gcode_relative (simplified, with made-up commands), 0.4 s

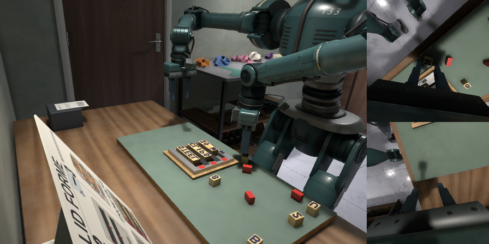R 402 -272 144, 0 0 -100, 100 3 0, 50. L 358 43 73, 0 1 -100, 78 63 1, 32. Base. Camera 868 521 423, -48 -79 -39, -86 51 4

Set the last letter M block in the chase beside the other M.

T2 G91 G1 X-1.1 Y1.1 Z-14.0 A0.0 B0.0 C-0.5 S31.8
